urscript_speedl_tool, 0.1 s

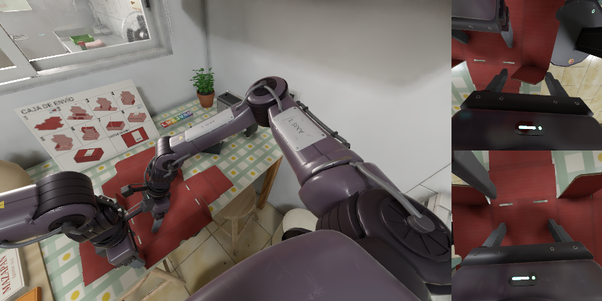R -265 574 237, -38 88 -29, -61 0 79, 90. L -256 526 128, 0 100 -1, 60 -1 -80, 81. Base. Camera 592, 0 72 70, 100 0 0

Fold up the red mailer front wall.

speedl(in_tool([0.000, 0.000, 0.000, 0.00, 0.00, 0.00]), a=5) # right
rq_move(47) # right
speedl(in_tool([-0.001, -0.078, -0.041, 0.00, 0.00, 0.00]), a=5) # left
rq_move(70) # left
set_base([0.000, 0.000, 0.00])
